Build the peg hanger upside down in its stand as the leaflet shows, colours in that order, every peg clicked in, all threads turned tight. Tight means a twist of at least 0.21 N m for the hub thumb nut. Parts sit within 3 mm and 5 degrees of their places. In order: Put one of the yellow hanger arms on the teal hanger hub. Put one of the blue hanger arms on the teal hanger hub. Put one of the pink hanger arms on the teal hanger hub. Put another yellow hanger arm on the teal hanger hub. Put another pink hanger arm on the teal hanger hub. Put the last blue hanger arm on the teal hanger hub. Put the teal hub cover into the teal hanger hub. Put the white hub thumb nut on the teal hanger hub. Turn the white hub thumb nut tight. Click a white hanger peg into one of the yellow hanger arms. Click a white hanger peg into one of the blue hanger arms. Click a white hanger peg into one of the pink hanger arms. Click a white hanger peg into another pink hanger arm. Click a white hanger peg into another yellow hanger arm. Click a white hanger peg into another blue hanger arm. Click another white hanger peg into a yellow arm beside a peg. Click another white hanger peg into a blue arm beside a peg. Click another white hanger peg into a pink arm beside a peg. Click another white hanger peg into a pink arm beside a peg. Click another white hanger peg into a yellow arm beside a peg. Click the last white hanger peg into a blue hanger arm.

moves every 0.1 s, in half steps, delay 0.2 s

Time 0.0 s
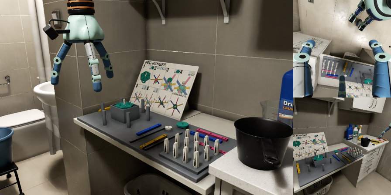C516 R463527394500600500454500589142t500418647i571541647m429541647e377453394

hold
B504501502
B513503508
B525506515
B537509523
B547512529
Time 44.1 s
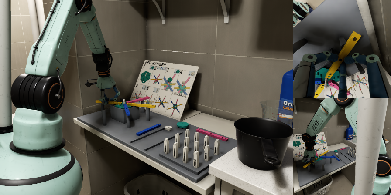C516 R448593557505599515534484593015t500481633i511509631m489509631e434471486

Rt500497500i508502502m492502502
Rm494502501
Rm498501501
Rm499500500
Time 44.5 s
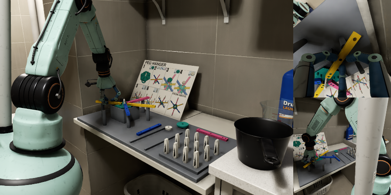C516 R448593557505599515534484593026t500478633i518511632m482511632e434471486

Ri499500500
Ri499500500
R500498500
R500492500
R500486500
R500480500
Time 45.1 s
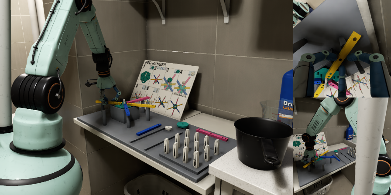C516 R448592557505599515534484593028t500478633i519511633m480511633e434471485

R503476497
R515468493
R534464483497504501500
R562466465497508501500
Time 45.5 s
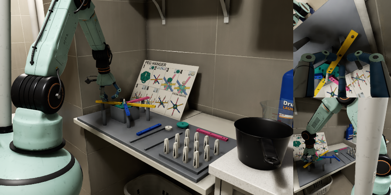C516 R449587556505599515534484593028t500478633i519511633m480511633e434468482

R588474451497510501500
R609486442496512500500
R617496436495514502500
R621500436495514502500m501500500
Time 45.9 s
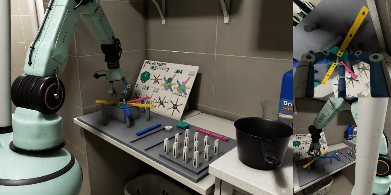C516 R467581546505599512541487590028t500478633i519511633m480511633e438466475

R622500434496514501500
R623502432494514500500
R620502433494514500500
R622502434496514500500
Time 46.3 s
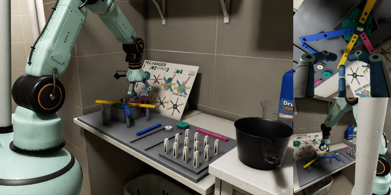C516 R493581532504600509550490586028t500478633i519511633m481511633e448467471

R622502434496514501500
R622500434495514502500
R622500434495514502500
R622502434496514500500
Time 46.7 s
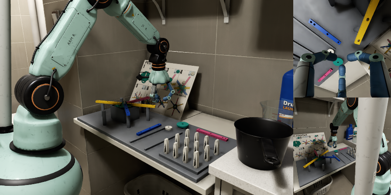C516 R520581517503600506559494581028t500478633i519511633m481511633e459472469

R622510434496514500500
R622526434496514500500
R619550437496514500500
R606574443496512500500
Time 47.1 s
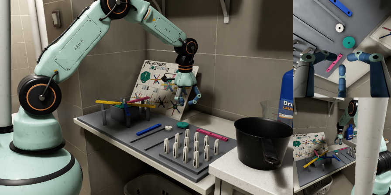C516 R547583502501600503567498574028t500478633i519511633m481511633e475483467

R590588452496510500500
R561582467498508499500
R535566481
R515542495
